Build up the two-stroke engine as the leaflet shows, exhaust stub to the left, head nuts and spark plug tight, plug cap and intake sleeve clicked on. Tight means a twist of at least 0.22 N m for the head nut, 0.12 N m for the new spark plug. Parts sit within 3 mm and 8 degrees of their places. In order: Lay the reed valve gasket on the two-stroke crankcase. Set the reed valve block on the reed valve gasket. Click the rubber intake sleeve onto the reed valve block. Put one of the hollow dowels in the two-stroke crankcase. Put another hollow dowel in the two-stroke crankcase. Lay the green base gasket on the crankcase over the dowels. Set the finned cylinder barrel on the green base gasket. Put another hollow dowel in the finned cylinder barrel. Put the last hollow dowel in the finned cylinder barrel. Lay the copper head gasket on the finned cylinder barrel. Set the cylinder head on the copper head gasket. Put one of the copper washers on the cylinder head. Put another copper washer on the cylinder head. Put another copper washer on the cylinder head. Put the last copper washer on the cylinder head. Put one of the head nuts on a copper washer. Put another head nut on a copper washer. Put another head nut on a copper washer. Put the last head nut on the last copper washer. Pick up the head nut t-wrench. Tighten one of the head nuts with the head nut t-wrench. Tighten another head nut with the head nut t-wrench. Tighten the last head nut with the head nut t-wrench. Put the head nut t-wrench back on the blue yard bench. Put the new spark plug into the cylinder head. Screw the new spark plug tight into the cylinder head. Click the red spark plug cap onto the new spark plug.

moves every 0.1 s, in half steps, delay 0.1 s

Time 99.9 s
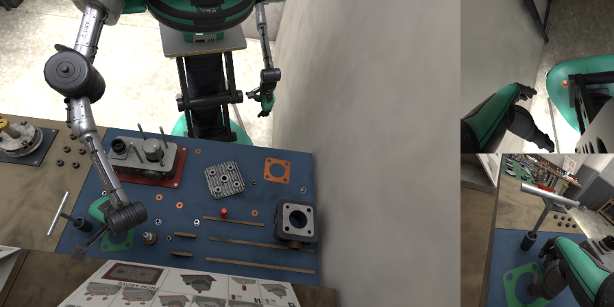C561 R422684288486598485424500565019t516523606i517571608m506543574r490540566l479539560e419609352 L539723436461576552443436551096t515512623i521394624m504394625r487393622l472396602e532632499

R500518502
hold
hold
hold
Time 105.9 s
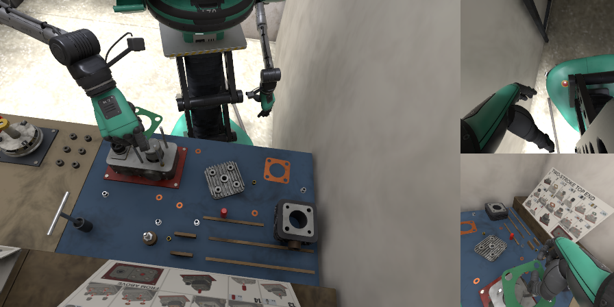C561 R456628328518598509547499412014t518526607i518566609m506545563r490543556l478542551e364584391 L539723436461576552443436551096t515512623i521394624m504394625r487393622l472396602e532632499

R509548509502474498500
R502546502502484500500t499503498i500495498m500499501r500500501l500499501
R500532500500492500500i500496498
Rt499502498m500499502r500499502l501499502
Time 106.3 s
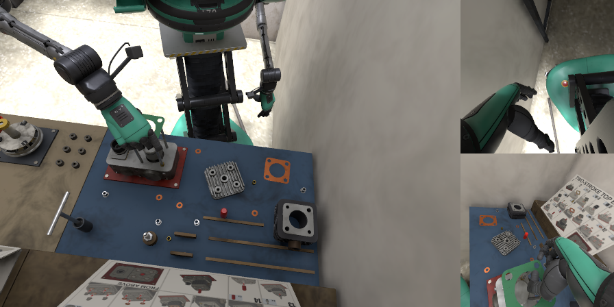C561 R457637329516598513562500421014t518526607i517566609m506545564r490543556l478541551e364585390 L539723436461576552443436551096t515512623i521394624m504394625r487393622l472396602e532632499

Rm500500503r500499503l501499502
Rt500501499m500500503l501499502
Rl500500502
hold
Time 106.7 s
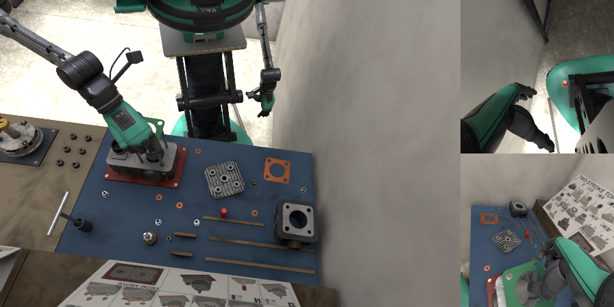C561 R457638329516598513562500422014t518526607i517566608m506544567r490542559l479540554e364585390 L539723436461576552443436551096t515512623i521394624m504394625r487393622l472396602e532632499

hold
hold
R500510500502498496500
R498522498503498494500
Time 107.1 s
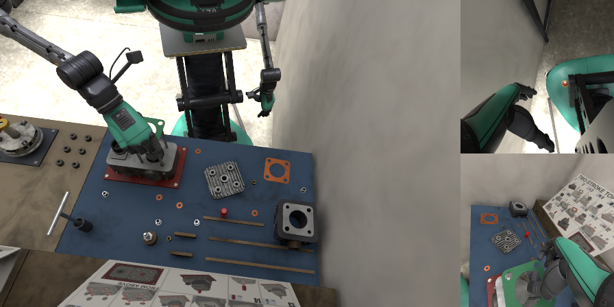C561 R457639329517598513562500422014t518526607i517566608m506544567r490542560l478541555e364585390 L539723436461576552443436551096t515512623i521394624m504394625r487393622l472396602e532632499

R498522498502498496500
R498516500
R500514500500500498500
R500516500
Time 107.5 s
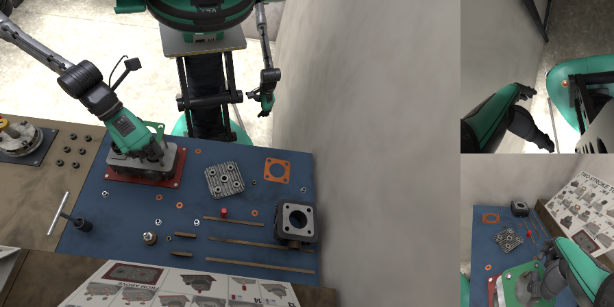C561 R457643329519597515563499422014t518526607i517566608m506544567r490542560l478541555e364586390 L539723436461576552443436551096t515512623i521394624m504394625r487393622l472396602e532632499

R500526500
R500534500
R500538500
R500538500
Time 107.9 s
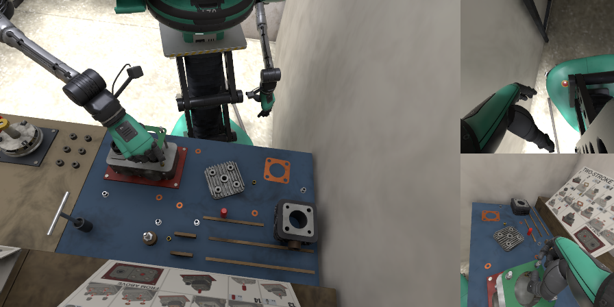C561 R457649329519597515563499422014t518526607i517566608m506544567r490542560l478541555e364587389 L539723436461576552443436551096t515512623i521394624m504394625r487393622l472396602e532632499

R500534502
R500526502
R500514500
R500504500
